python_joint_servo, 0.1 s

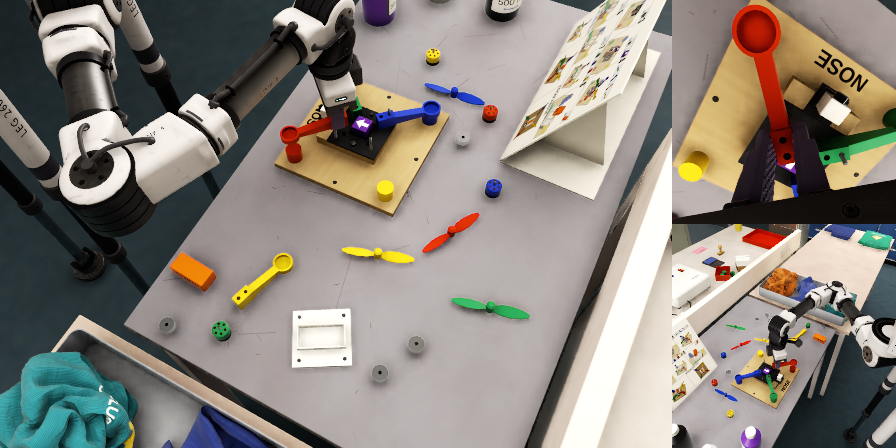R joints 48 91 -86 128 93 -92 -145, 602 104 89, 0 0 -100, -70 71 0, 16. Torso joints 539. Base. Camera 965 -440 896, -29 40 -87, 87 48 -7
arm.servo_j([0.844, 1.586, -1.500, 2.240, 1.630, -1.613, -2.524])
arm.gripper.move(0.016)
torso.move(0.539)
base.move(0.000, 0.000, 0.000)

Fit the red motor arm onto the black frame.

arm.servo_j([0.844, 1.580, -1.511, 2.240, 1.618, -1.608, -2.524])
arm.gripper.move(0.000)
